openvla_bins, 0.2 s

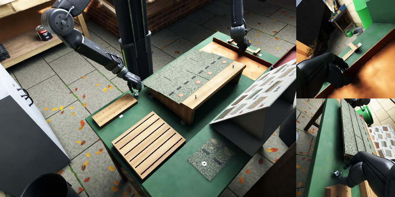R -66 -41 1051, 8 85 52, 100 -6 -5, 13, tips 12 21 104, 13 57 105, 5 37 63, -8 34 55, -18 33 50. L 575 -289 1219, 8 65 76, -76 53 -38, 15, tips 13 -25 104, 20 -53 106, 5 -53 105, -9 -34 56, -18 -33 50. Base. Camera 1625, -8 -64 -76

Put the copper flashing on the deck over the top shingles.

128 128 128 128 128 128 41 128 128 128 128 128 128 128 128 128 128 128 128 128 128 128 129 129 129 128 128 128 23 128 127 128 128 130 128 128 130 128 128 128 128 128 128 128 128 128 128
